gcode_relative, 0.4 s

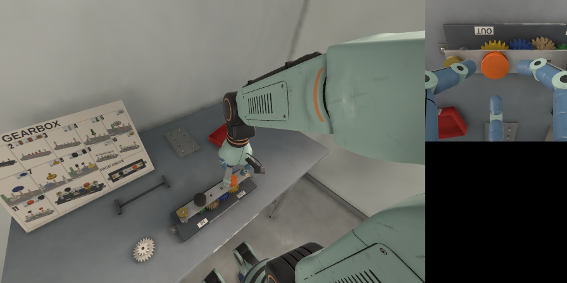R 259 -80 121, 1 1 -100, 51 86 1, 54, tips 0 -35 147, 30 18 147, -30 18 147. Base. Camera 45 161 569, 58 -43 -69, -60 -80 0

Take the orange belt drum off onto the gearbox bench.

G91 G1 X-0.1 Y-0.5 Z-31.7 A0.0 B0.0 C0.0 S54.0
